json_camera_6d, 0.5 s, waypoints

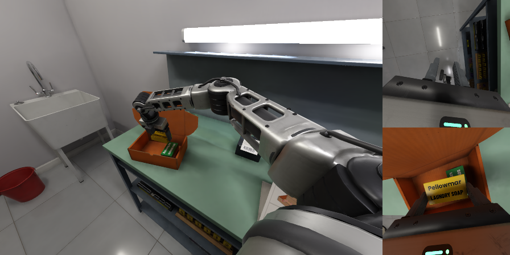R -150 41 626, 11 63 77, 93 20 -30, 90. L -395 191 160, -20 62 75, 80 -33 49, 34. Base. Head -37 34. Camera 1373, 0 -83 -56
{"right": {"position": [-0.150, 0.041, 0.626], "rotation": [0.342, -0.752, 0.563, 0.933, 0.201, -0.299], "gripper": 0.090}, "left": {"position": [-0.395, 0.191, 0.160], "rotation": [-0.558, -0.707, 0.435, 0.804, -0.332, 0.493], "gripper": 0.034}, "base": [0.000, 0.000, 0.000], "head": [-0.638, 0.599]}

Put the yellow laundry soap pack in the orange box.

{"right": {"position": [-0.207, 0.089, 0.679], "rotation": [0.247, -0.774, 0.582, 0.966, 0.150, -0.210], "gripper": 0.087}, "left": {"position": [-0.395, 0.191, 0.160], "rotation": [-0.558, -0.707, 0.435, 0.805, -0.333, 0.492], "gripper": 0.034}, "base": [0.000, 0.000, 0.000], "head": [-0.638, 0.599]}
